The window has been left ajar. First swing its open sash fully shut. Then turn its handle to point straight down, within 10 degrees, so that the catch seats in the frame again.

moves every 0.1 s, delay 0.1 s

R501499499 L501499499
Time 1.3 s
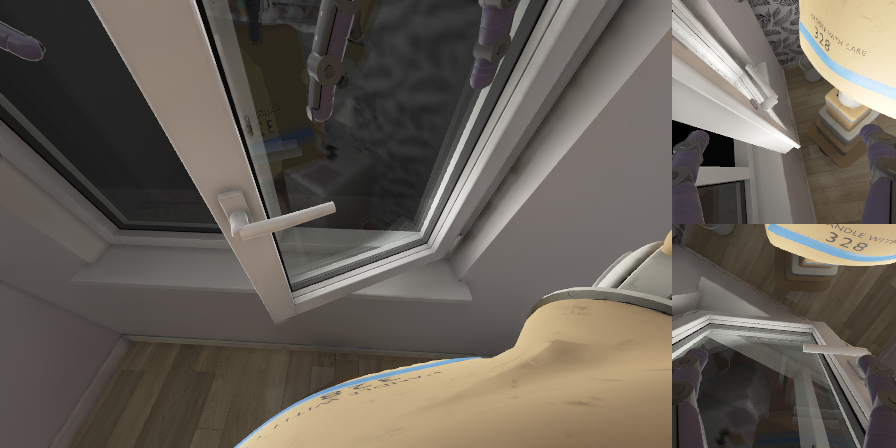C548 R513514298500600500409500458126t500426646i500574647e566473292 L437513286568573505479526406126t500575646i500426647e391484225

L504500497
L507502493501501501500
L512507487502502503500
L519512482503502504500
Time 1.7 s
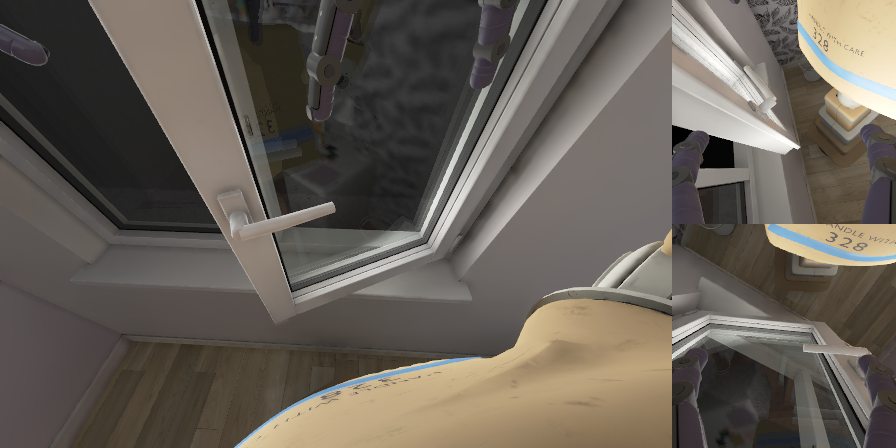C548 R513514298500600500409500458126t500426646i500574647e566473292 L440515284567574505477527407126t500575646i500426647e388486224

L524518480504502504500
L528523481506501504500
L531526487507500504500
L533527495508500503500
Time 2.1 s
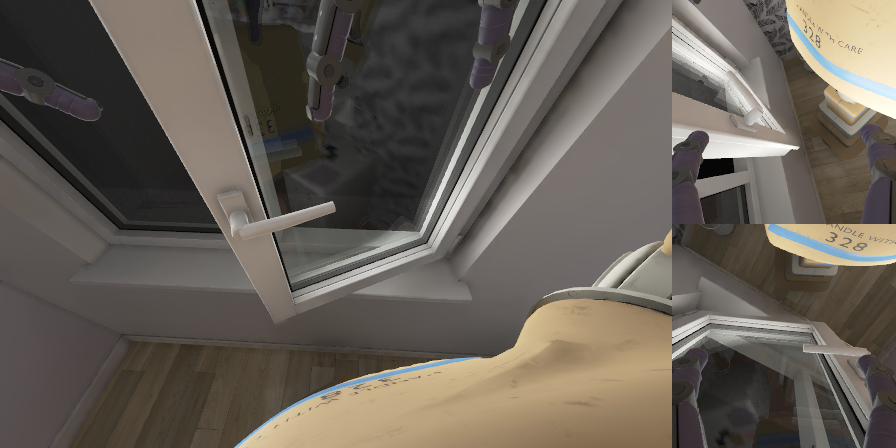C548 R513514298500600500409500458126t500426646i500574647e567473292 L450524277562578510474533409126t500575646i500426647e379495225

R502499499 L533526502508499501500e495513512
L530524508507498500500e499509513
L522518509505498500500
L515512508504499500500
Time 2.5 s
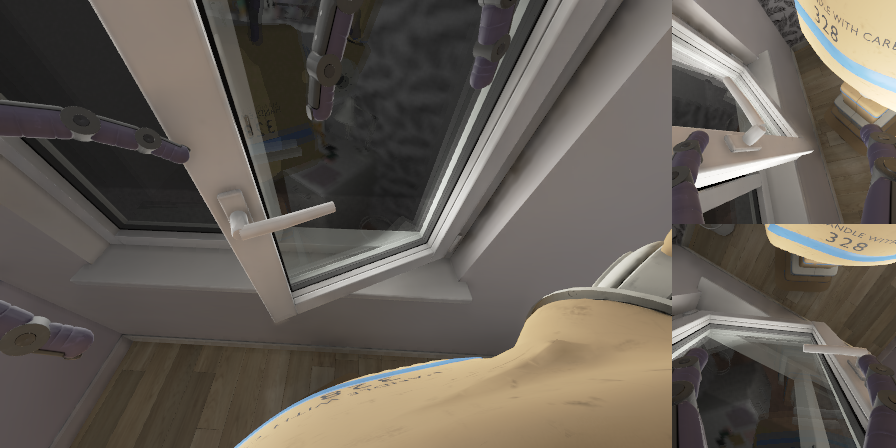C548 R513514298500600500409500458126t500426646i500574647e566473292 L462534280561577519475541412126t500575646i500426647e378499230

L509506505
L504502501
hold
hold
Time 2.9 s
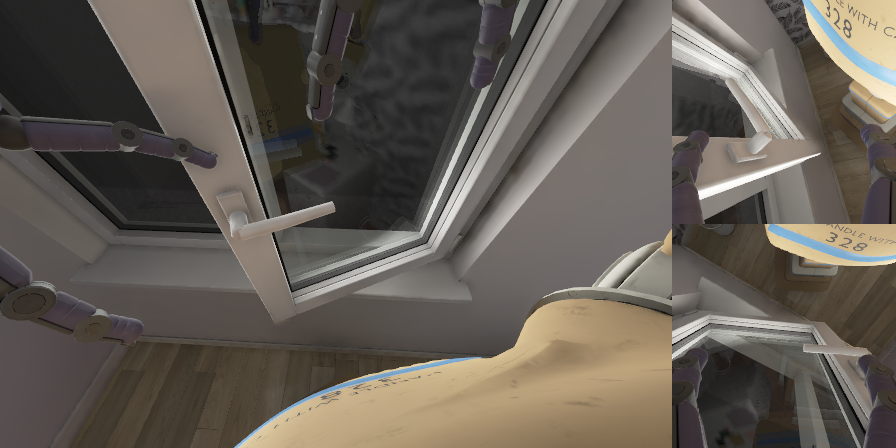C548 R513514298500600500409500458126t500426646i500574647e566473292 L464536281561577521476543413126t500575646i500426647e379500232

hold
hold
hold
L501498498
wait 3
L501499501501499500500
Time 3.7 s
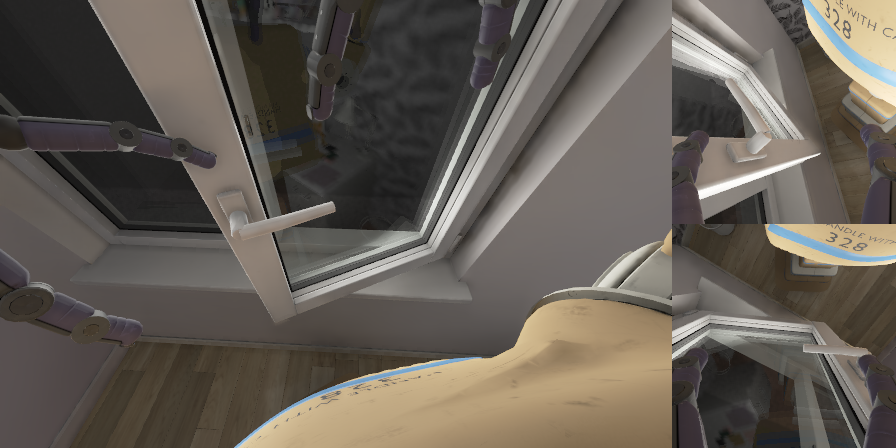C548 R513514298500600500409500458126t500426646i500574647e566473292 L464536281561577521476543413126t500575646i500426647e379500232

L500500504
L499501508502498499500
L498501511503496499500
L498501513504496499500
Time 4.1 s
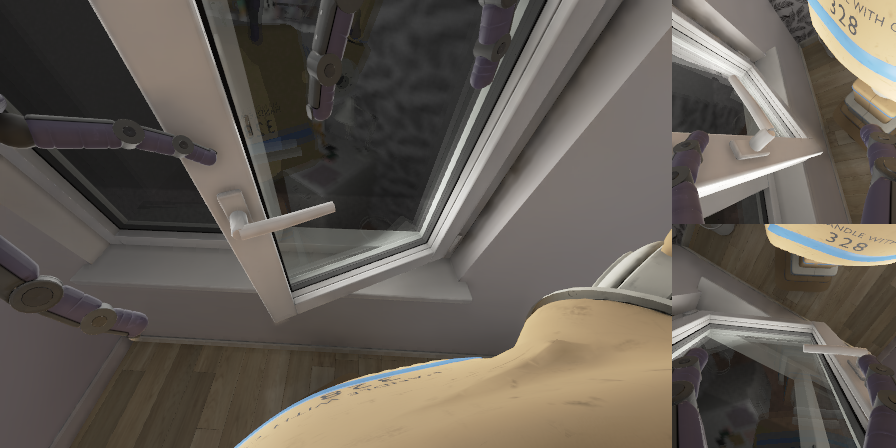C548 R513514298500600500409500458126t500426646i500574647e566473292 L463536284561576524478545413126t500575646i500426647e379500232

L497501515504496499500
L496502519503495499500
L494502526503494499500i500497499
L493502531504495499500
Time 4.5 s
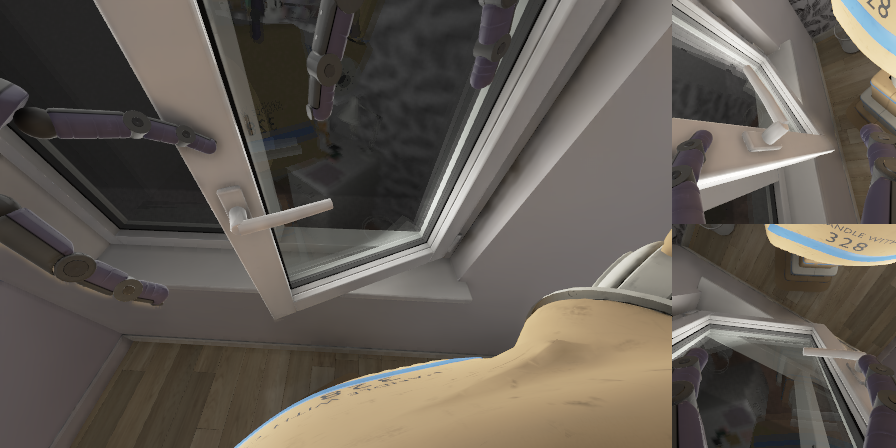C548 R513514298500600500409500458126t500426646i500574647e566473293 L461537292560573531484549414126t500575646i500429648e379502235

L493502533504495499500i500496498e504501509
L495502534504494499500i500495498
L496501533504494499500i500495498
L497501532504494499500i500497499
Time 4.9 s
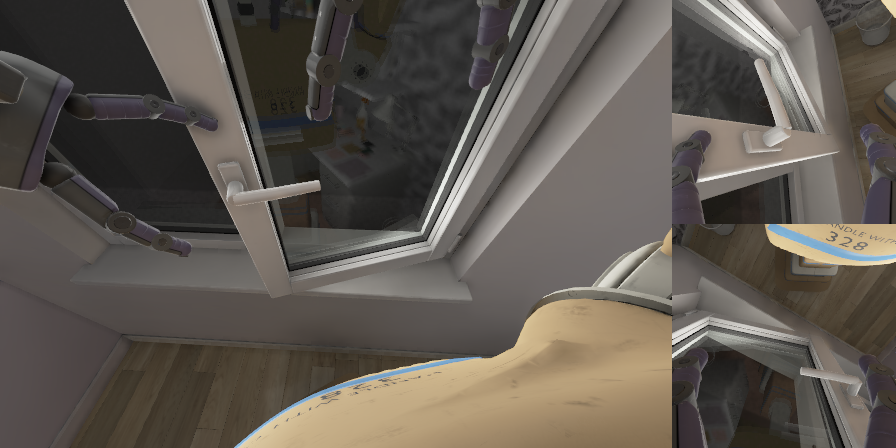C548 R513514298500600500409500458126t500426646i500574647e566473292 L459538306559571539491554416126t500574646i500427647e381503239

L498500532505495499500
L499501533505495499500
L500501533505495499500
L501501531504494499500
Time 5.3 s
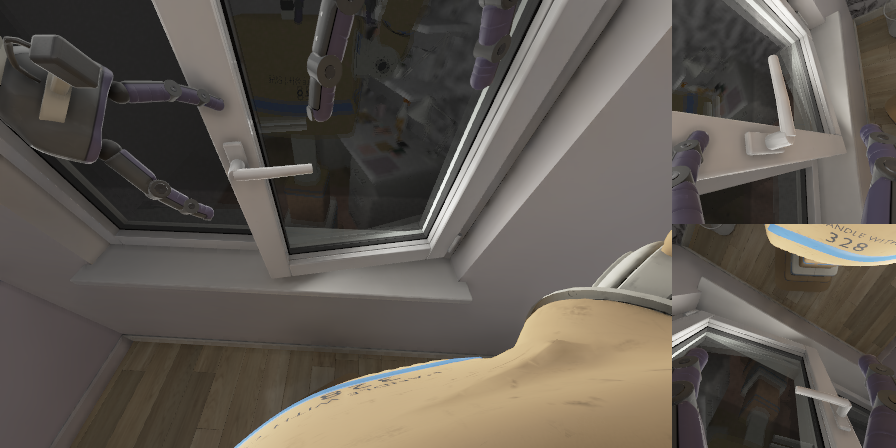C548 R513514298500600500409500458126t500426646i500574647e566473292 L458539321557567547498559419126t500575646i500426647e385505246

L502501528504494498500
L502501525505495498500i500501500
L503501521505496499500e507503509
L503501517504496499500
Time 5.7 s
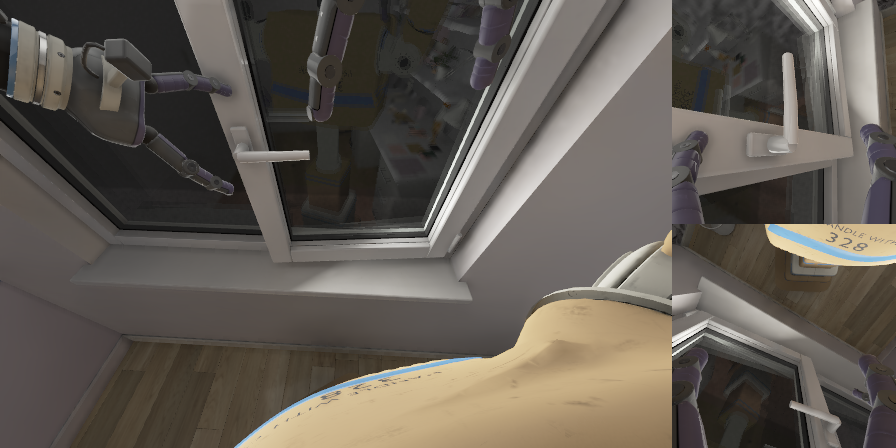C548 R513514298500600500409500458126t500426646i500574647e566473292 L458540333555563555505563423126t500575646i500426646e388506250

L503500514504495499500
L503500512504495499500
L504501510504496499500i500499500
L503501509504496499500
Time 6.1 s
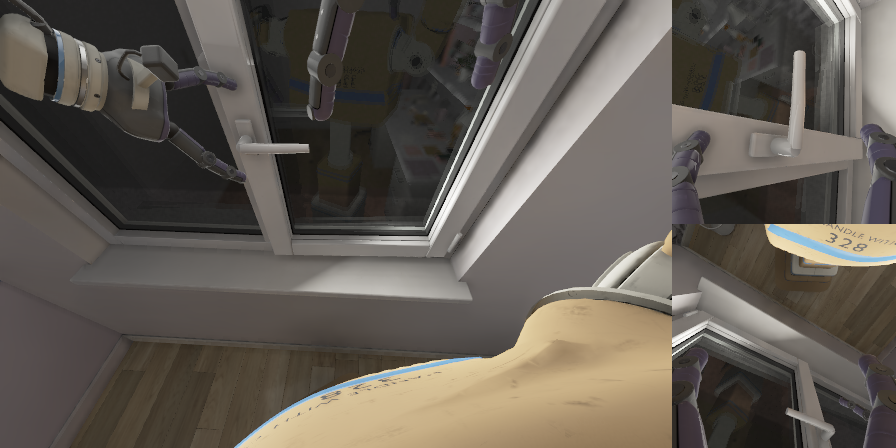C548 R513514298500600500409500458126t500426646i500574647e566473292 L460541340552559562511567427126t500575646i500427647e390507253

L503501508503496499500
L503500507503497500500i500499500
L502500505502498500500i500498500
hold
